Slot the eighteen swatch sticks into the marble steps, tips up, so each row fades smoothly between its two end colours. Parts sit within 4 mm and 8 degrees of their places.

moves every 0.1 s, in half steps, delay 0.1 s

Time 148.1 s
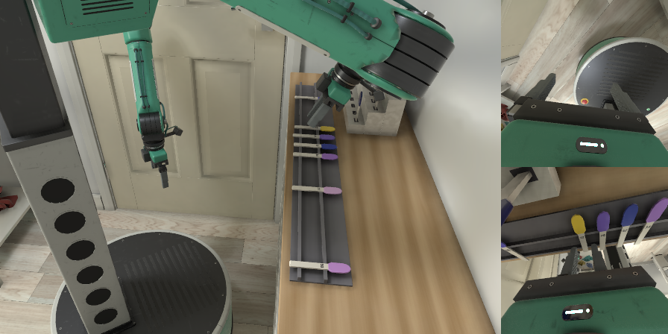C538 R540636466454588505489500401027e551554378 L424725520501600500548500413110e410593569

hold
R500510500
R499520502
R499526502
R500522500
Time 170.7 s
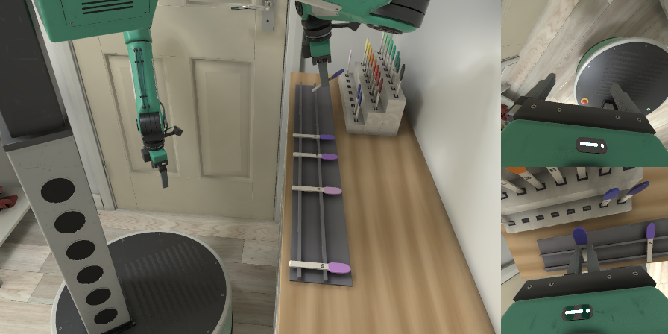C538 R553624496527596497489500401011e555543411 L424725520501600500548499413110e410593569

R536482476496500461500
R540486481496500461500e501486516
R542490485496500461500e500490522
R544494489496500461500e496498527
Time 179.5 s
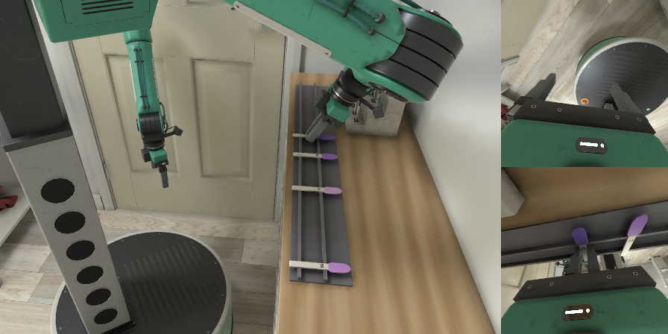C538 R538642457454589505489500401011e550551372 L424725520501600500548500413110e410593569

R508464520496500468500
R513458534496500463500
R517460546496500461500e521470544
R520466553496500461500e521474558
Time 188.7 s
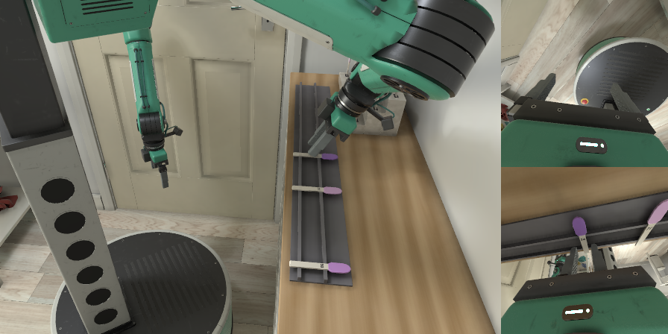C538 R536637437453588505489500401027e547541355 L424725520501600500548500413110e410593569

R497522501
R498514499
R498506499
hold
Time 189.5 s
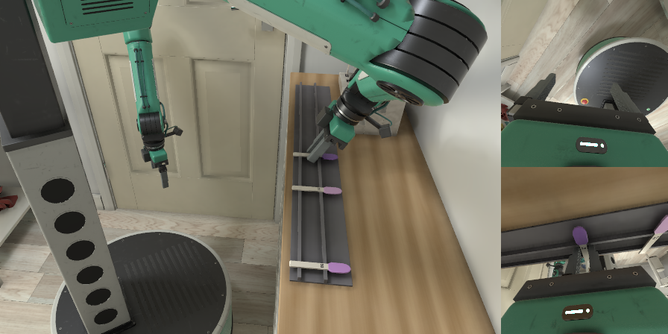C538 R536642437453588505490501401012e547544356 L424725520501600500548500413110e410593569

hold
R499496502498500499500
R500484507498500489496
R502470518497500476500
R510460538497502466500e518472523
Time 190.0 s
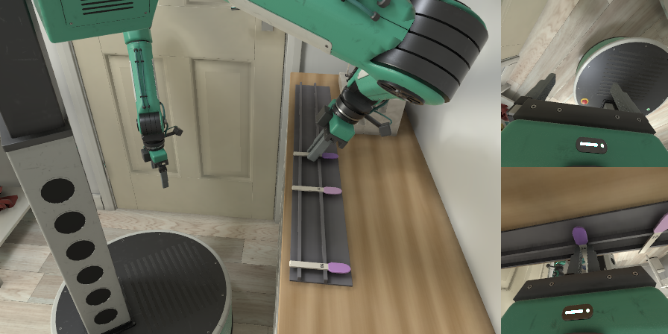C538 R536641437456590505490500401011e547543356 L424725520500600500548500413110e410593569

R514458561496500461500
R520462577496500461500
R522468584496500461500
R523474586496500461500
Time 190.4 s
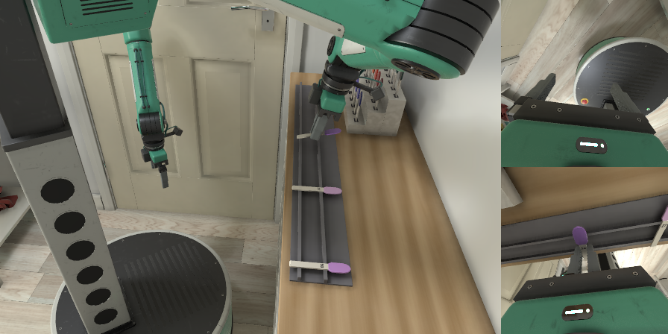C538 R539634446478597502490500401011e552538364 L424725520501600500548500413110e410593569

R523478586496500461500
R523480589496500461500e519500606
R523482589496500461500e514498610
R524482588496500461500e507500612
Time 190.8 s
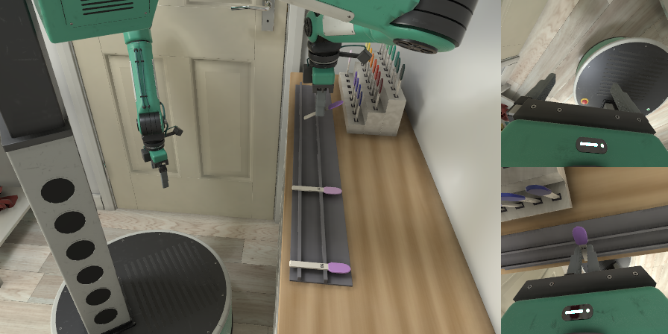C538 R545628467510600498489499401011e557538384 L424725520501600500548500413110e410593569

R524484588496500461500e500502612
R526484586496500461500e493502612
R528484585497500459500e487502610
R531484585497500459500e480502610
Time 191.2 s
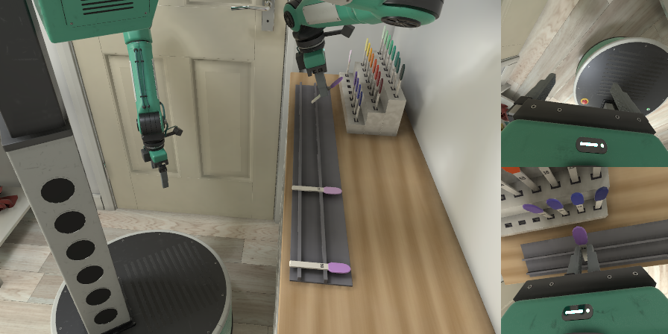C538 R550626484534594495489499401011e557538407 L424725520501600500548499413110e410593569

R535484583496500461500e474502604
R543482578496500461500e470502596
R553486568496500461500e468502588
R562492541496500461500
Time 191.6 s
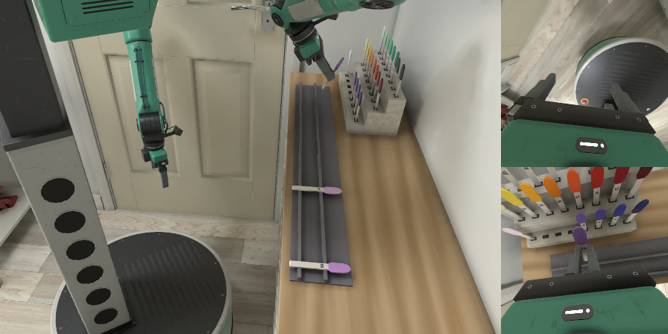C538 R559622504562578492489499401011e552539429 L424725520501600500548499413110e410593569

R567498512497498462500
R558510494498498464500
R544516489497500469500
R525516493497500476500
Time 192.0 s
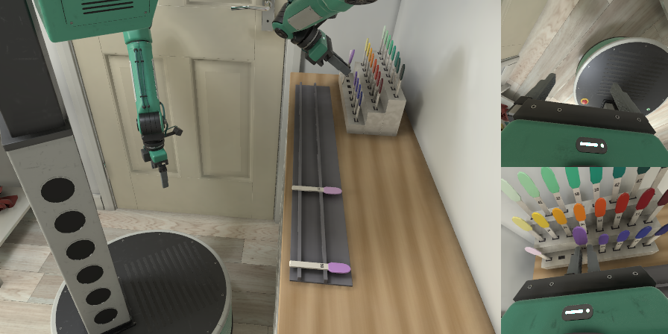C538 R572622510581558491489500401011e548541439 L424725520501600500548499413110e410593569

R509512497497500486500
R503508495500500493500
R501506496
R501504496500500500500
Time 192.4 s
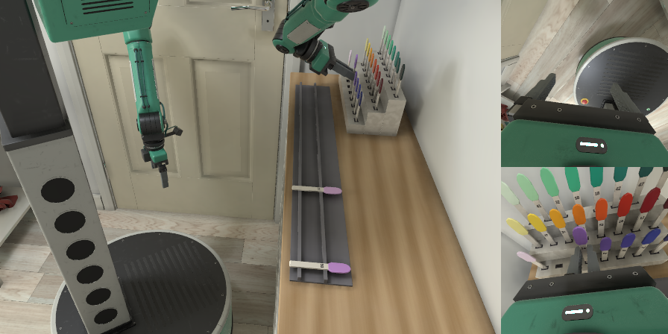C538 R576625509588547490489499401011e545544441 L424725520501600500548499413110e410593569

R499500497
hold
hold
hold
hold
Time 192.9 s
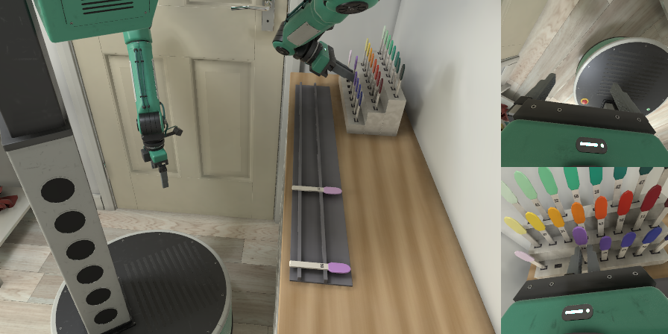C538 R576625509588547490489499401011e545545441 L424725520501600500548499413110e410593569

R499498494
hold
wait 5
R499500497
R499504497
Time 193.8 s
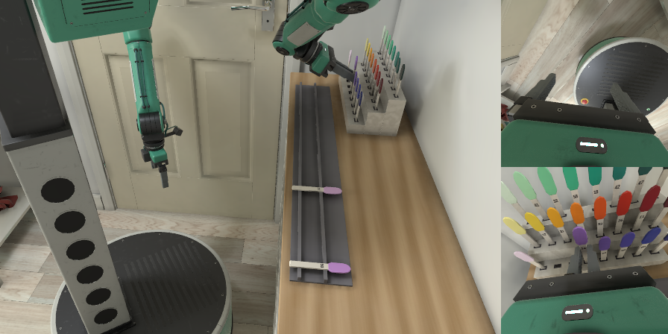C538 R576625509588547490489499401011e545545441 L424725520501600500548499413110e410593569

R499508497e495502507
R499512497
R499518497
R499524497
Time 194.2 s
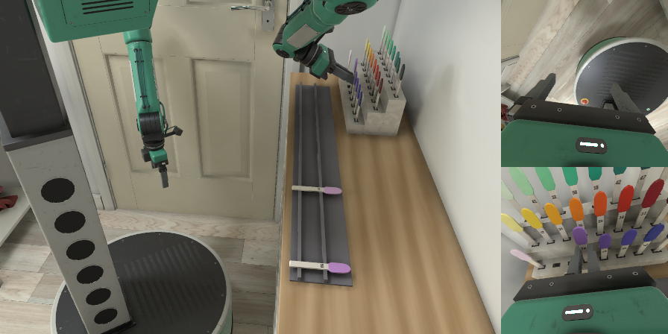C538 R576627509588547490489499401011e545545442 L424725520501600500548499413110e410593569

R499522497
R499516497
R499508497
hold
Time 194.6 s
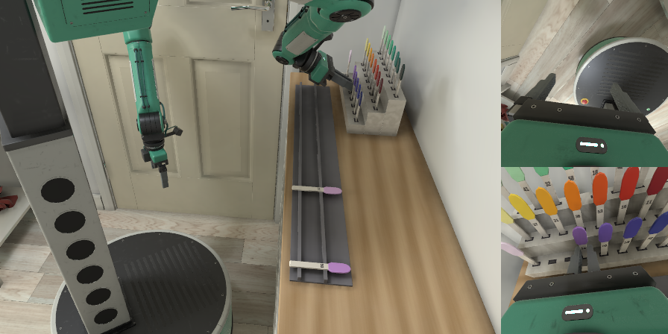C538 R576632509588547490489499401011e543549442 L424725520501600500548499413110e410593569

R499498497
hold
R499498497500500500516
hold
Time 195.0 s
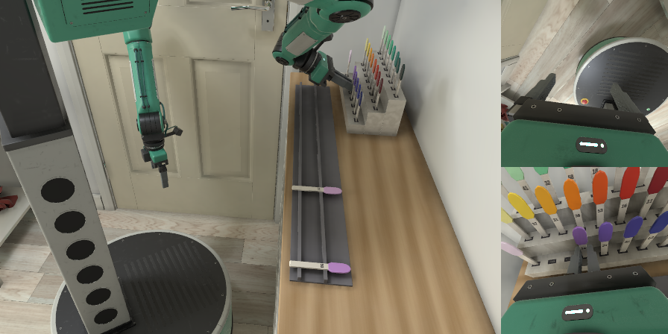C538 R576632509588547490489499401011e543549442 L424725520501600500548499413110e410593569

hold
hold
R496496499
R480488501502500508500
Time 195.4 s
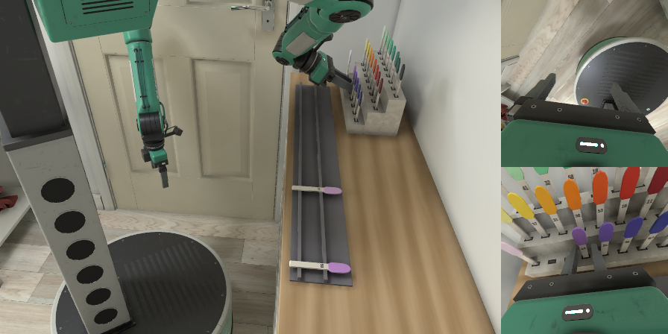C538 R576633509588547490489499401027e543549442 L424725520501600500548499413110e410593569

R460480501503500517500e512480494
R437472500503500524500e516474491
R420472493502500526500e515480486
R426480459503500527500e526484459
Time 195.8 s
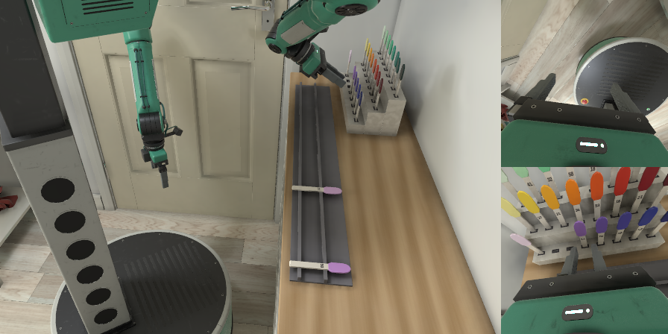C538 R566628509581558491489499401027e545546441 L424725520501600500548499413110e410593569

R445492418503500527500e538486424
R462498393503500527500e542486400
R468500388502500528500e537486394
R471502387502502528500e531486388
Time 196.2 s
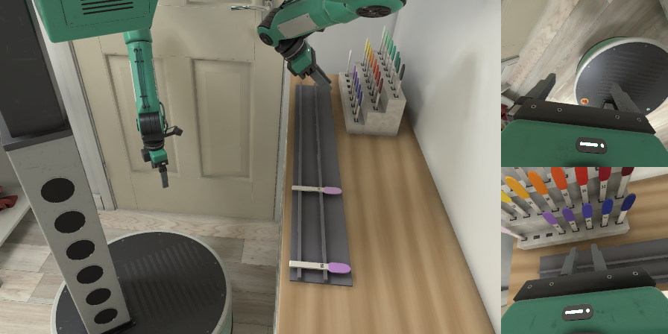C538 R555627493568573493490500401027e552542427 L424725520501600500548499413110e410593569

R474502387502502528500e525484386
R474502387503500527500e518482383
R474502387503500527500e509484378
R477502386503500527500e502480375
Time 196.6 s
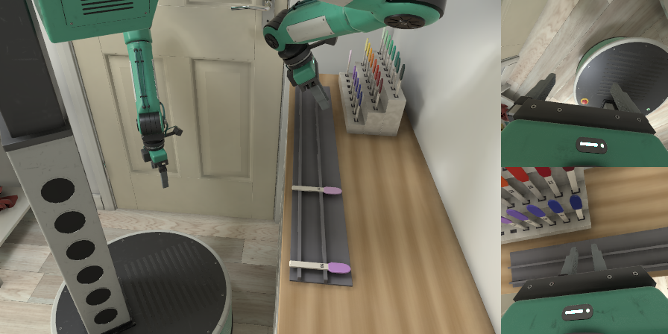C538 R549627470553585495490500401027e557538403 L424725520501600500548499413110e410593569

R478504388501500527500e495478375
R478502388501502527500e486474376
R477502389503502527500e477472372
R477502389503500527500e467470372
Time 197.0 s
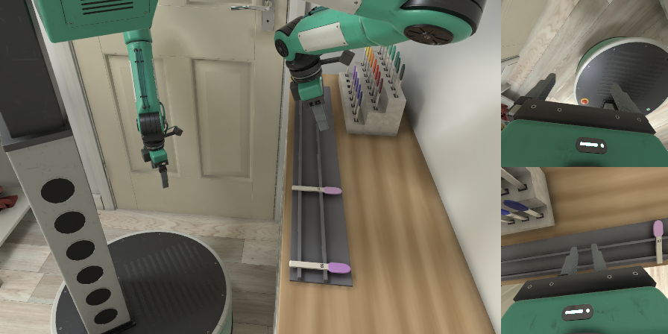C538 R544628447535594496489500401027e556534376 L424725520501600500548499413110e410593569

R477502389503500527500
R479502390503500527500
R479502390501500527500
R479502390501500527500
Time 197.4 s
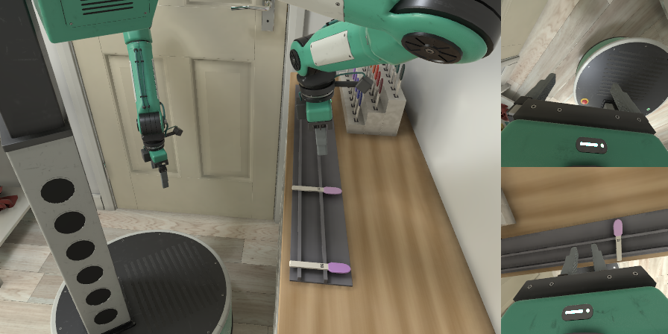C538 R540628423516599499489500401027e547528349 L424725520501600500548500413110e410593569

R479504390503500527500
R479504390503500527500
R479504390502500526500
R479504390502500526500
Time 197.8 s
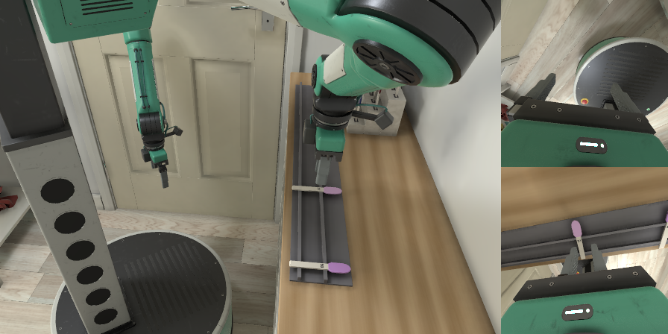C538 R535629400496600501489500401027e531522326 L424725520501600500548500413110e410593569

R479506390502500526500
R478506392502500528500
R479508393502500528500
R481510401502500526500
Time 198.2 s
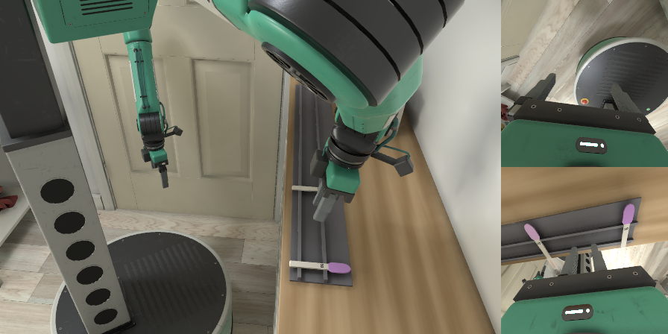C538 R531631377476597503488500401027e514519312 L424725520501600500548500413110e410593569

R480512413502498526500
R485512431501498523500
R489512449501500520500
R492510470501500516500
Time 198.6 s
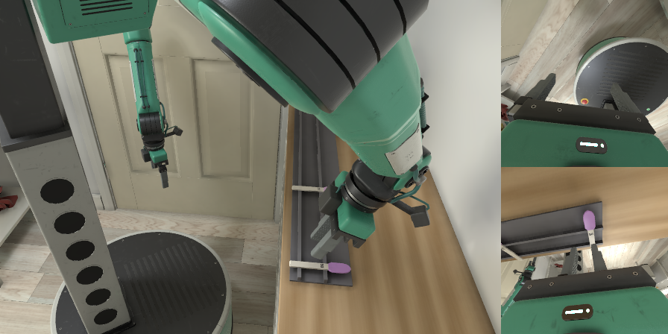C538 R528633360460591505489500401027e507517308 L424725520500600500548500413110e410593569

R494510484500500510500
hold
R496500499499500502500
hold
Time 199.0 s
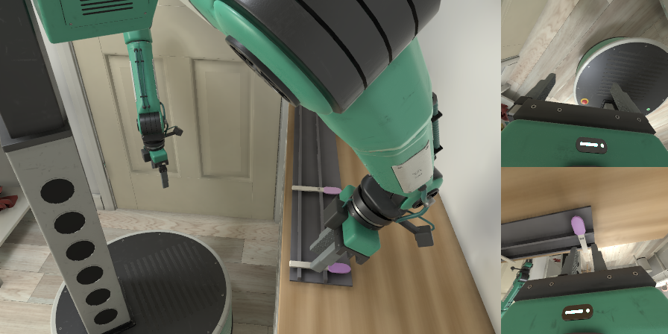C538 R527635357454588506488500401027e509518309 L425725520500600500548500413110e410593569

hold
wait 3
R498498503
hold
hold
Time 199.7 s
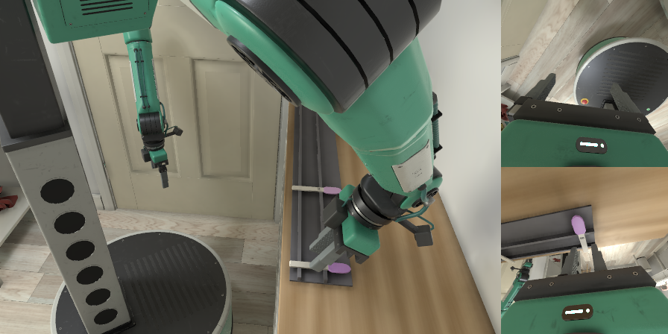C538 R527635357453588505488500401027e509518310 L424725520500600500548500413110e410593569

hold
R496510502500498500500
R498522503
R498524503
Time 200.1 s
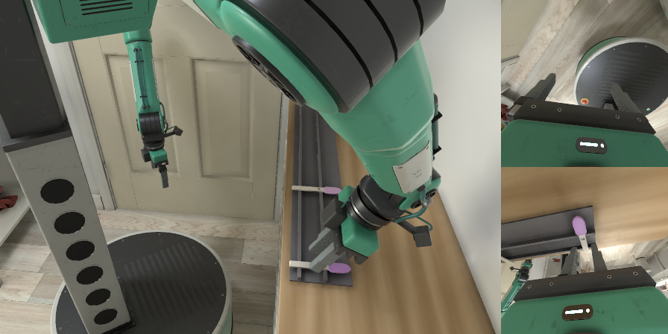C538 R526637358453588505489500401027e510518310 L424725520501600500548500413110e410593569

R499520502
R497514501
hold
R497500501
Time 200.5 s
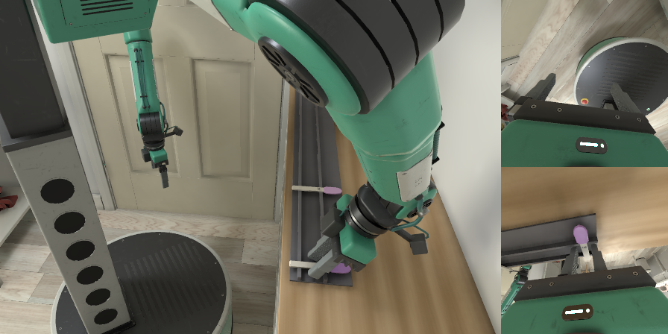C538 R527641358453588505489500401027e513520312 L425725520500600500548500413110e410593569

hold
R497498501500500500481
hold
hold
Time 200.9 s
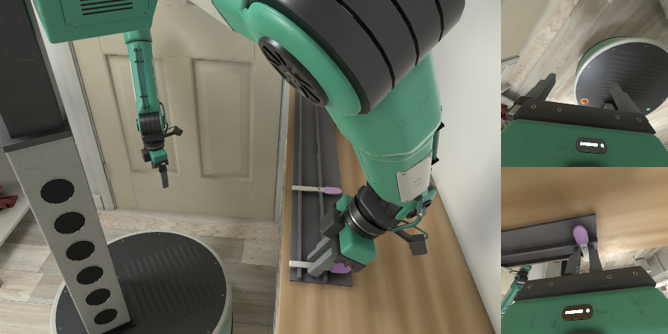C538 R527641358453588505489500401011e514520313 L424725520500600500548500413110e410593569

hold
R502490508499500494500
R504478522499500487496
R507468546498500479500
